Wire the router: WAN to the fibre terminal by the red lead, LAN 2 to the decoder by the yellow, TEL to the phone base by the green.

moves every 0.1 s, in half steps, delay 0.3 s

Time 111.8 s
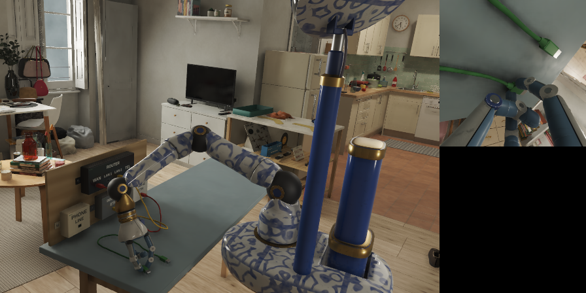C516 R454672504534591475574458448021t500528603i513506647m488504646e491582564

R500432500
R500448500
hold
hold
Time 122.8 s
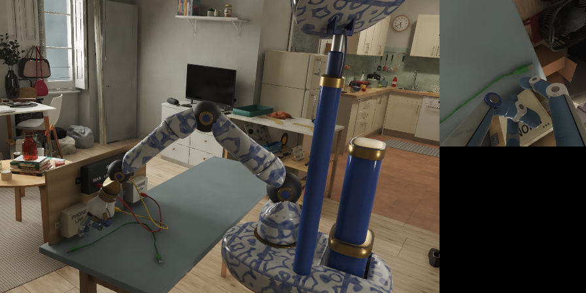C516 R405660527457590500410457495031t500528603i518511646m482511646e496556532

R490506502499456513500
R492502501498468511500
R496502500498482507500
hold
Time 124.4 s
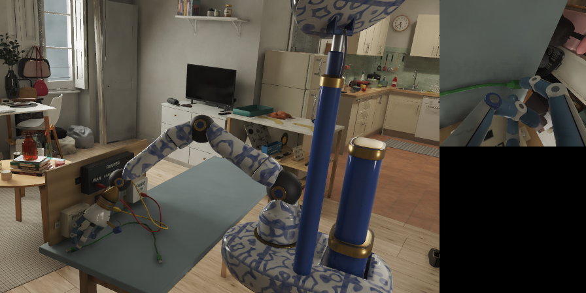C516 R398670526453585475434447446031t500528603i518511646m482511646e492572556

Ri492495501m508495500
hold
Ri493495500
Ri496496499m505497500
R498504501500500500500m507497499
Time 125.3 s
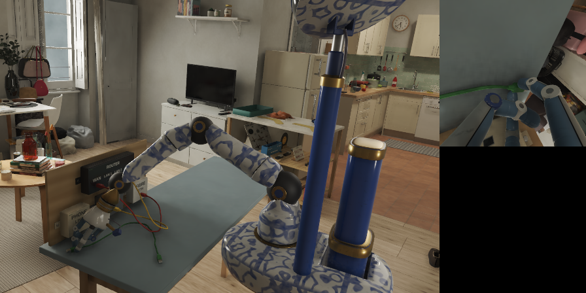C516 R398672526452584475434447447024t500528603i515509648m487506648e492573557

Rm508500495
Rm506502496
Rm505505497
Rm504507498
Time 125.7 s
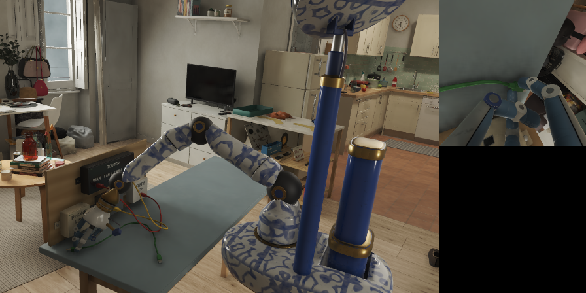C516 R397671526452584475434447447022t500528603i516509649m491504647e492573557

R505488496m504507499
R512466493m504506500
R522444490m503501501
R531438486m503496501
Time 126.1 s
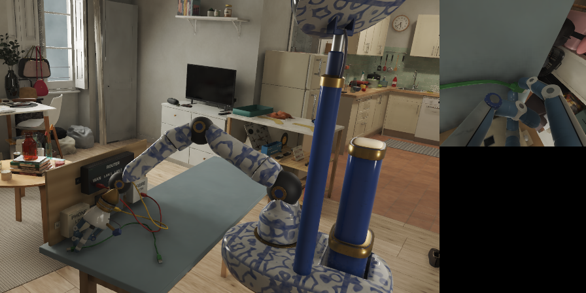C516 R398672526452584475434447447023t500528603i516510649m490506645e492573557

R525454488m503490500
R510480494m505486498
Rm506487495
Rm507492494
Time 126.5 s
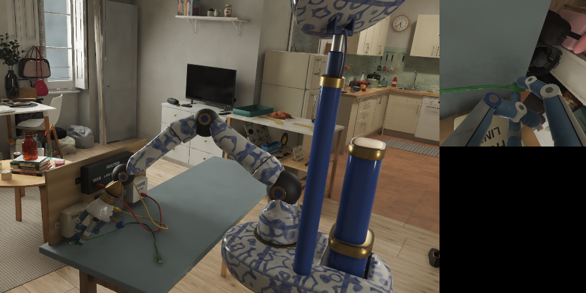C516 R402662524452584476434447447024t500528603i516507649m489511648e497564556

Rm502502497
Rm498508501
Ri509505500m492511503
Rt500500498i508505499m493508500
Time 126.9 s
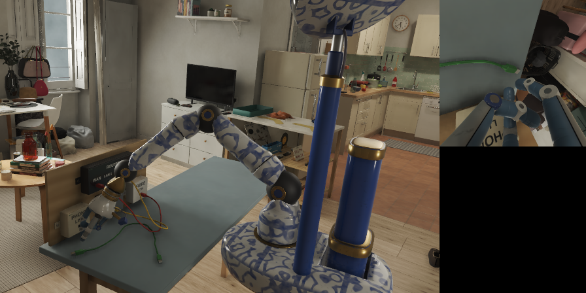C516 R403660523452584475434447446017t500528603i512506647m494496645e498562555

Ri508505499m492506500
Ri507504500m490506501
Rm489506502
hold
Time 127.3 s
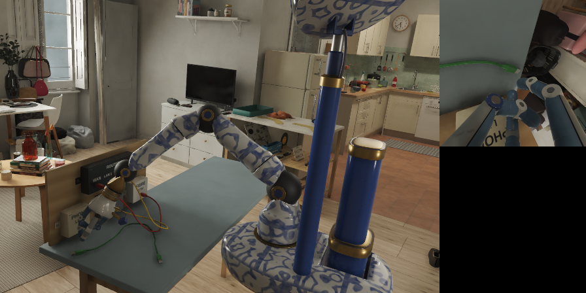C516 R403660523452584475434447446023t500528602i516509647m489506645e498562555

Rt500500501m496503501
hold
Rt500500502
Rt500500501
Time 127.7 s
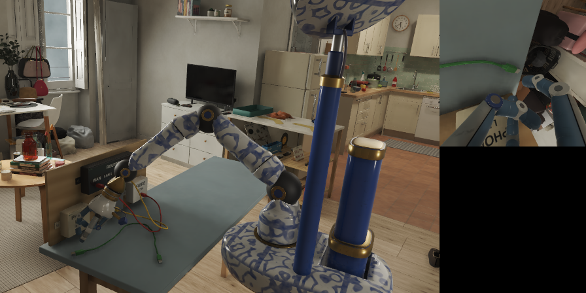C516 R403660523452584475434447446037t500528601i523513647m478512646e498562555

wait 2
R499516496499498487500e484524504
R498532490499498475500e470544499
R498544490500500477500e467546493
R500544494501500487500
R502538499502500493500
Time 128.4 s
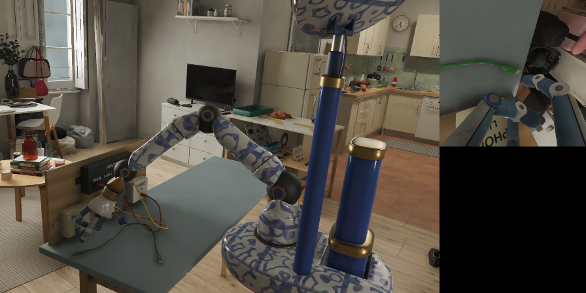C516 R403660523453585475434448446038t500529602i523513647m477513647e497564556

R502530499
R499516498
R500504500
hold
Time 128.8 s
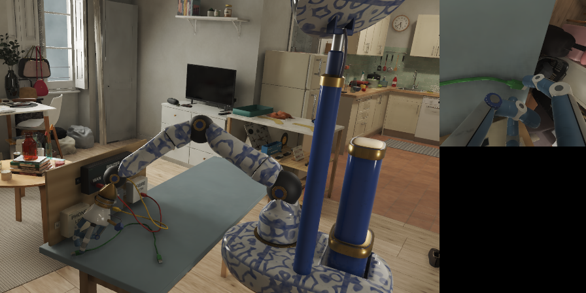C516 R403670522466591475427458446038t500529602i523513647m477513647e491572554

hold
Ri491495500m509495500
Ri492496501m508495501
Ri491495501m508495501
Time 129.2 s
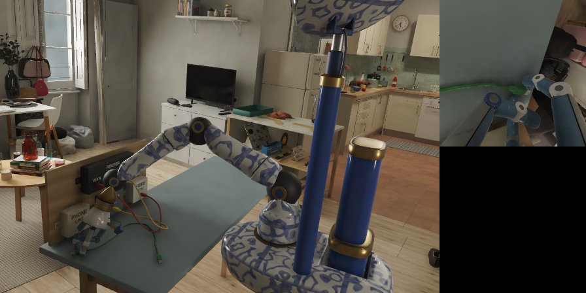C516 R403672521466591475427458446038t500529602i523513647m477513647e491573554

Ri492496499m507495499
Ri490494498m510493498
Ri489493496m511493497
Ri488493496m511493497
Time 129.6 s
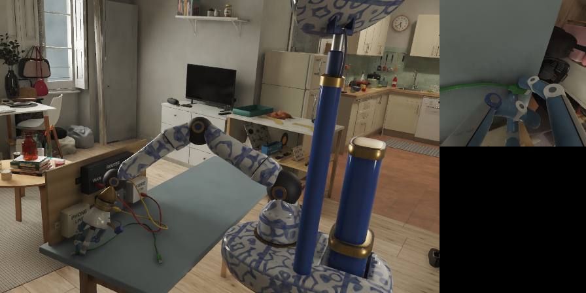C516 R403672521466591475427458446028t500529602i516509648m484510648e491573554

Ri486493494m514492494
Ri484495492m516492491
Ri484497492m515494492
Ri485501493m515497493
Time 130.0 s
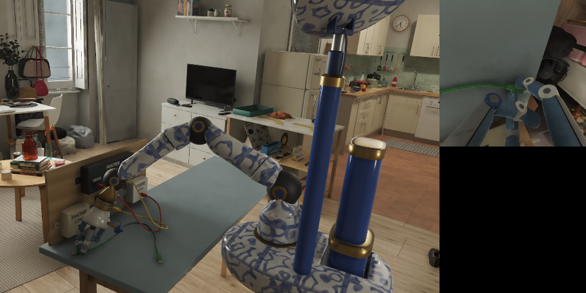C516 R403671521466591475427458446022t500528602i512505648m487506649e491573554

Ri485504493m515499493
R503502501i486506494m515501493
R500488500
R500470500
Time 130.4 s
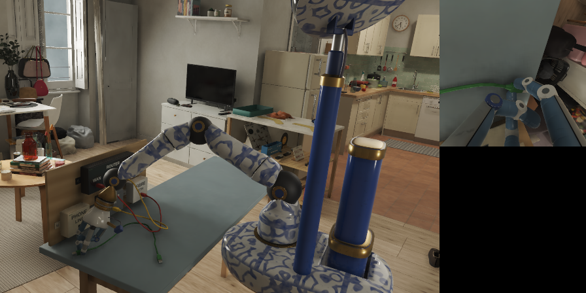C516 R403671521466591475427458446020t500528602i512504648m487505648e491573554

R501454504
R502450506
R503468503
R501488502
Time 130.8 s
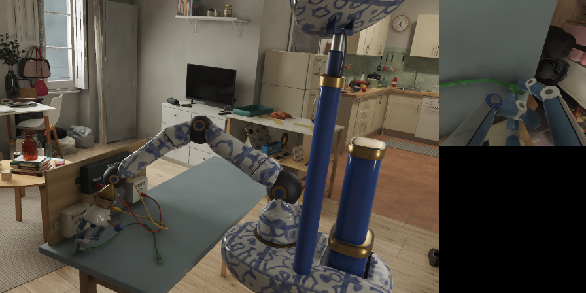C516 R403669522466591475427458446023t500529602i512510648m487507648e492571554

hold
hold
R507498506498520501500
R512498510500542500500
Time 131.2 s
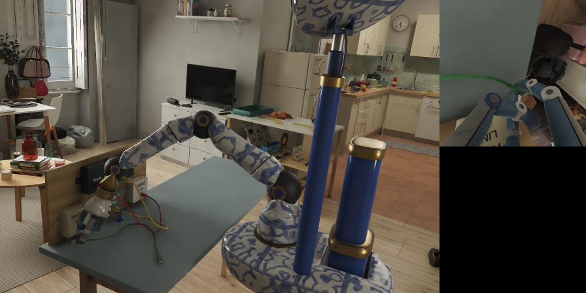C516 R404662522466591475427458446024t500529602i512511648m488507648e494567555

R516494513500554500500
R516496513500560500500
R513496517502562499500
R510496515503562501500
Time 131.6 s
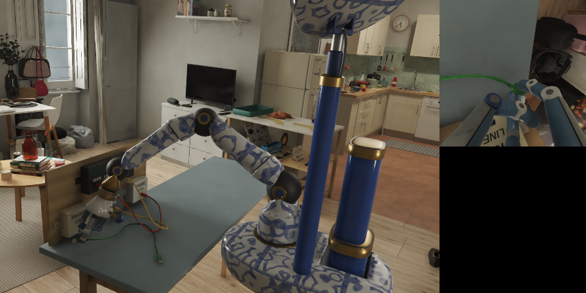C516 R405662524463591480420458457024t500528602i512511648m488507648e495563552

R505494518503562501500
R501496519502562499500
R496496519502562499500
R495498519502562499500
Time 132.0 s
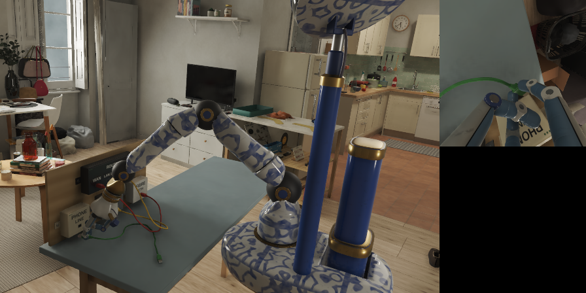C516 R408661527458591497410458496024t500529602i512511648m488507648e497555536

R494496517503552501500
R494498513503540501500
R497500508502524499500
hold
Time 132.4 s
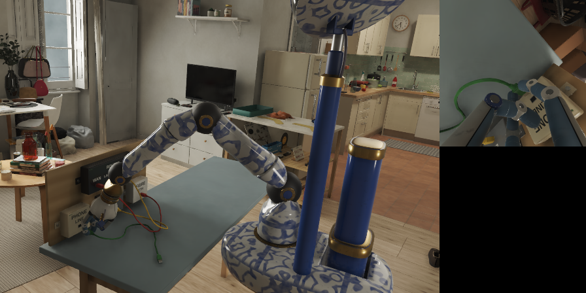C516 R408661532461591515417458536024t500529602i512511648m488507648e496555521

hold
R502500499
R500500500502496499500
R499498503503484497500
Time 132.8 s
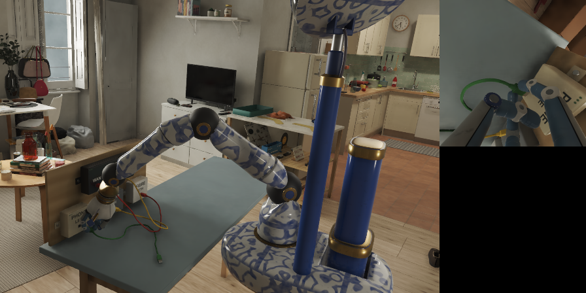C516 R407661534465591523425458551024t500529602i512511648m488507648e495558515

R496498506505470492500
R495500508506462487500
R493500509506460489500
R488498509505470492500
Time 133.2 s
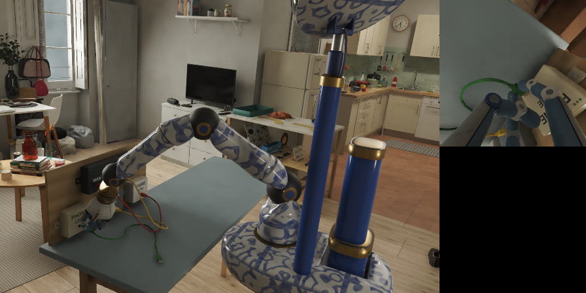C516 R407661534465591523422458547024t500529602i512511648m488507648e495558516

R485498510504480494500
hold
hold
hold
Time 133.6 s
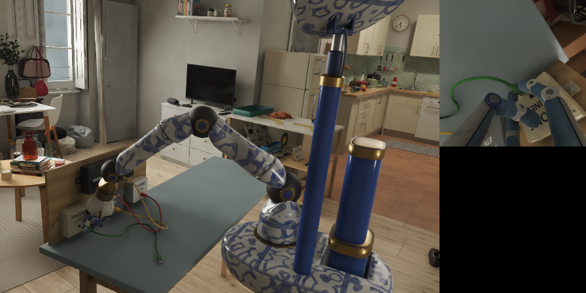C516 R405660536467593518410463523024t500528602i512512648m488507648e494558523

hold
hold
hold
R499500498
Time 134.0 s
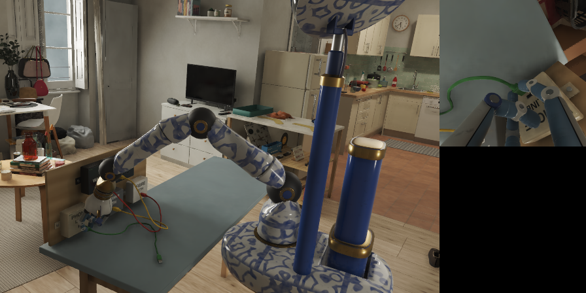C516 R404660537467593518409464519024t500529602i512512648m488507648e493560524

hold
hold
hold
R498498501
R495496504498500501500
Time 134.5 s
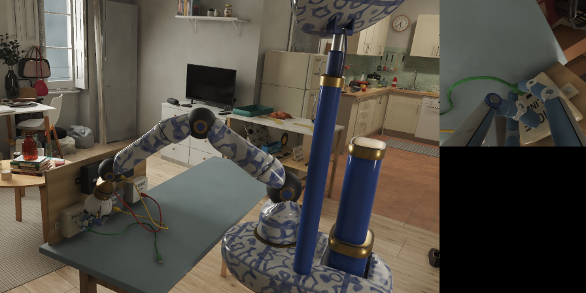C516 R404661537467593518409464519024t500529602i512512648m488507648e493560524

R493498505
R493498505
R491500504
R491500504
hold
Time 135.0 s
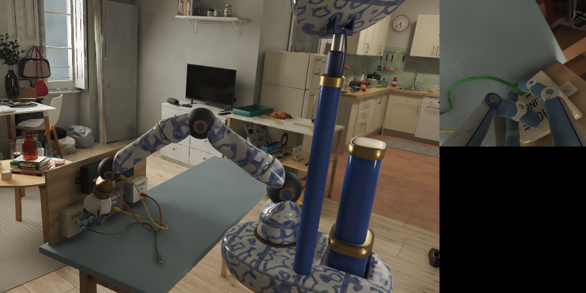C516 R403660537467593517409464520024t500528602i512512648m488507648e493560525

R496498501
hold
hold
R498502505501500508500
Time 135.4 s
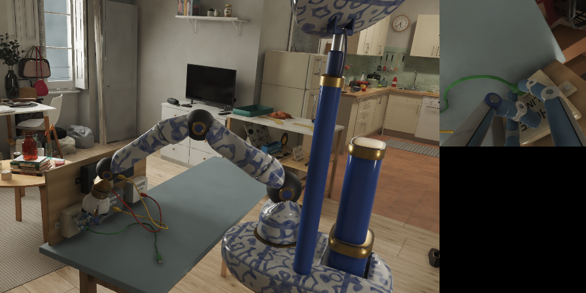C516 R401660538467593517409464519023t500529602i512512648m488507648e492561526

R497504508505500518500
R494502507
R491500505502500506500
hold
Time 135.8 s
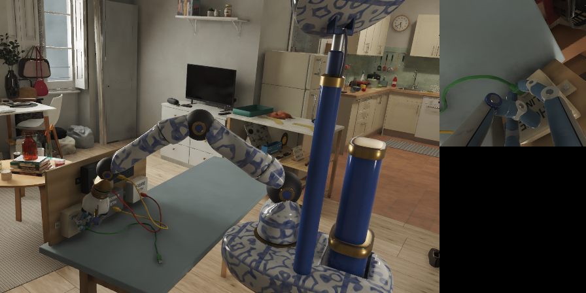C516 R401660538466593517409463519023t500528602i512511648m488506648e492561525

hold
hold
hold
Ri506504500m491505500
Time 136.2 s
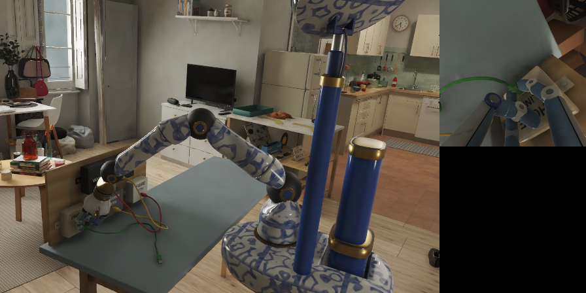C516 R400660539459589519412456518022t500529602i512510648m489504647e493560524

Ri509505500m492504499
Ri508505499m492505499
R500502500i507503500m492505500
Ri502499500m497503501
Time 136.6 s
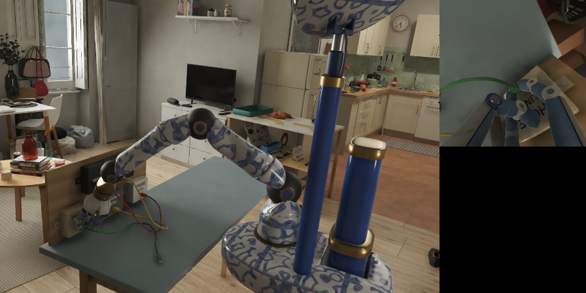C516 R400660539459589519412456518025t500529602i514512648m486505646e493560524

R500500500i499497500m500502501
hold
Ri499498499
hold
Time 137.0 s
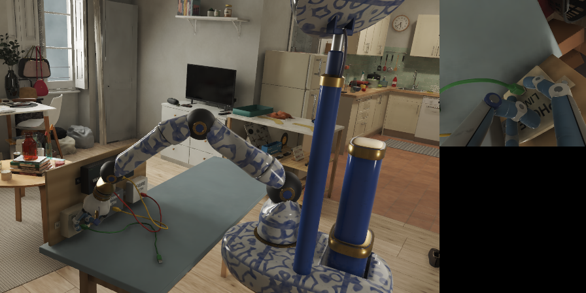C516 R400661539459589519412456518036t500529602i521515647m478511646e492560524

Ri500499500
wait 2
R507500497496512506500
R514502492492522512500
R519502488490526512500
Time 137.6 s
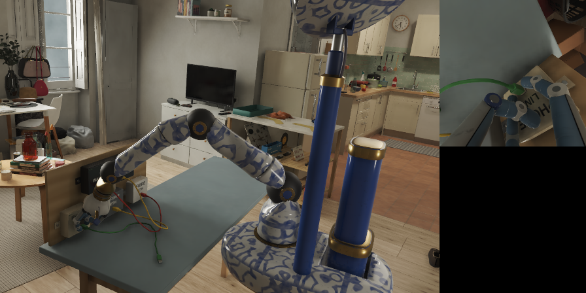C516 R400661539459589519412456518034t500529602i520512647m480511647e492560524

R515502490492524512500
R509500495497516508500
hold
hold
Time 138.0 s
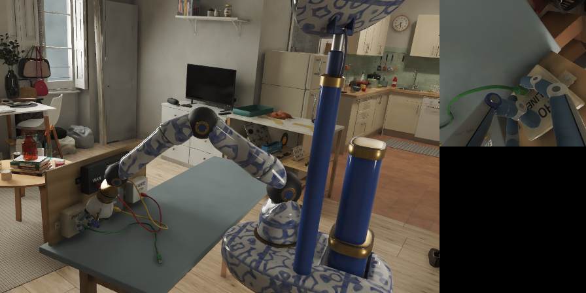C516 R402661538456587520419452534033t500528602i520512647m480511647e494558520

hold
R502500499i492495499m508496500
Ri492495501m508496501
Ri492495501m508496501
Ri492495500m508495500
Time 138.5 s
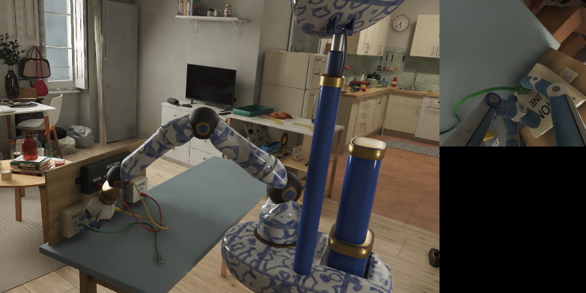C516 R403661537455587522422450538033t500529602i520512647m480511647e495558516

Rm506496499
Ri492496497m507496498
Ri489496496m509496497
R500500500i487496494m512496495
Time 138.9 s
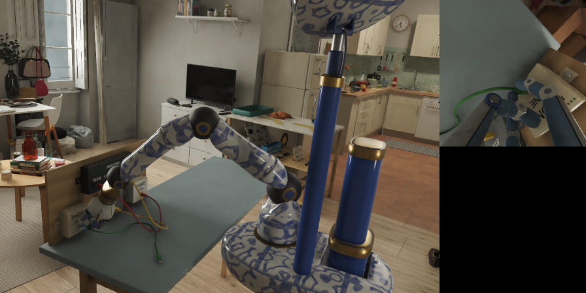C516 R403661537455587522422450538022t500528602i513507648m488507648e495557516

Rt500500499i485496492m515496493
Ri483497491m517496491
Ri483498491m517498491
hold
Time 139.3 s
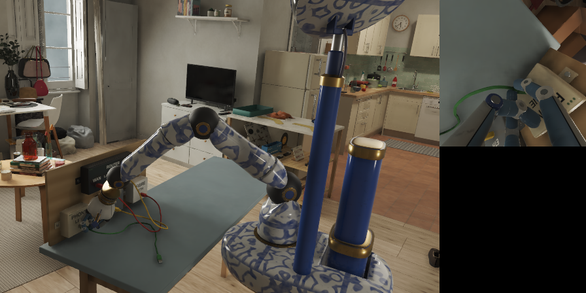C516 R403661537455587522422450538017t500528602i510504648m490504649e495558516

hold
R496500501
R491500504
R486498508
R482498509
R480498510
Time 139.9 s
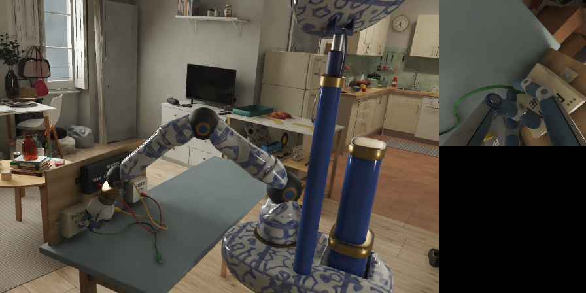C516 R403661537455587522422450538017t500529601i510504648m490504648e495558516

R476498511t500499499i496506500m505506500
R473500515i494513500m508512500
R472500515i495514501m507513501
R475500514i496515502m505514501
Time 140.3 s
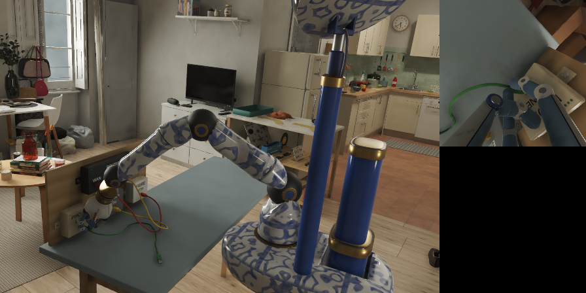C516 R401661538455587521422451538017t500528601i510497646m489497646e494559518

Rt500501501i497515504m504515503
R498504505i498516504m502515503
R515502494
R527500487t500500501i489495494m509505497
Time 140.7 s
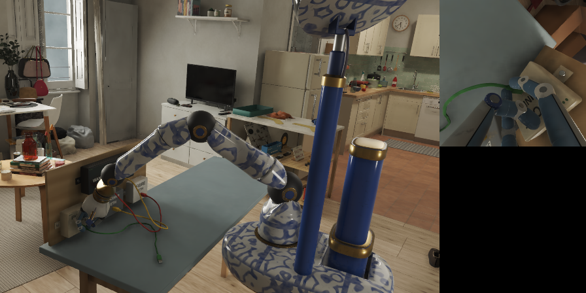C516 R398661539456587521422451538019t500528601i512499647m489494645e492561519

R526500490i489492494m515499494
R515500494t500500498i489493494m516494492
R507500497i490499496
Ri492503497m511497495
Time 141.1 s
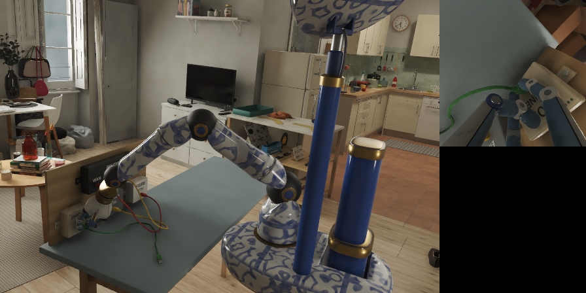C516 R401661538455586521422450538025t500528602i513510650m488511650e494559518

Rm511497495
hold
hold
Rt500500502i509505500m492504499
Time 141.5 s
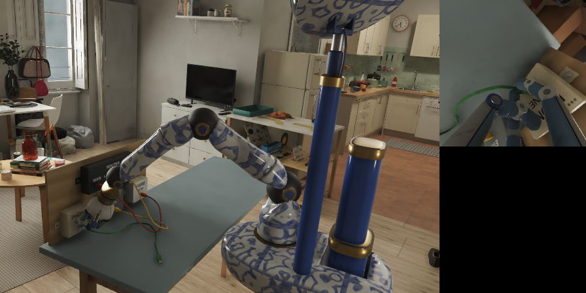C516 R402662538455587522422450538020t500528600i512508649m492508648e495558516

Ri508504499
Rt500500502i508504499
Ri508503499m490505500
Ri504502499m492503500
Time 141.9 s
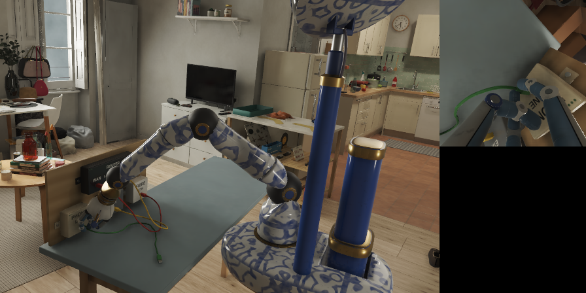C516 R402662537455587522422450538024t500529601i515510648m490509647e495558516

Rt500500499i502500499m494501500
hold
hold
hold
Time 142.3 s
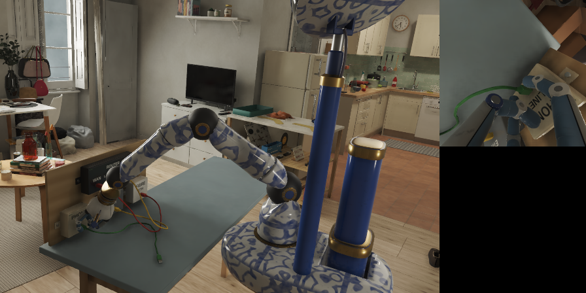C516 R402662537455587522422450538037t500528602i523514647m479514647e495558516

Rt500500501m499500500
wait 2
R509476496
R522450490500498500500
R540428487499484498500
R551418489499466498500
